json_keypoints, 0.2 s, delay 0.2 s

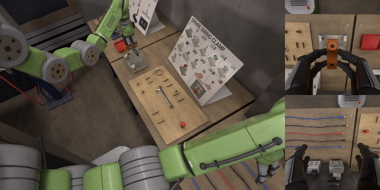R 561 -319 270, 0 0 -100, 0 100 0, 126, tips 18 -74 147, 18 74 147, -18 74 147, -18 -74 147. L 528 471 159, 0 0 -100, 3 100 0, 22, tips 18 18 146, 18 -20 146, -18 -20 146, -18 18 146. Base. Camera 299 -316 817, 15 53 -83, 88 -46 -14
{"right": {"points": [561.3, -319.0, 389.7, 561.1, -392.2, 269.8, 561.1, -246.1, 269.6], "thumb": [18.4, -73.8, 146.7], "index": [18.4, 73.7, 146.7], "middle": [-18.4, 73.7, 146.7], "ring": [-18.4, -73.7, 146.7]}, "left": {"points": [527.9, 470.8, 279.0, 528.5, 491.7, 159.0, 527.3, 449.5, 159.0], "thumb": [18.2, 18.2, 146.4], "index": [18.4, -20.0, 146.1], "middle": [-18.4, -20.0, 146.1], "ring": [-18.4, 18.2, 145.9]}, "base": [0.0, 0.0, 0.000]}

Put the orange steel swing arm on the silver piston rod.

{"right": {"points": [561.2, -319.2, 389.7, 560.9, -392.3, 269.8, 560.9, -246.2, 269.7]}, "left": {"points": [527.6, 472.9, 273.0, 526.8, 486.1, 153.0, 526.1, 458.9, 153.1], "thumb": [18.2, 2.2, 140.3], "index": [18.4, 3.7, 136.3], "middle": [-18.4, 3.6, 136.4], "ring": [-18.4, -3.1, 136.6]}, "base": [-0.1, -0.1, 0.000]}
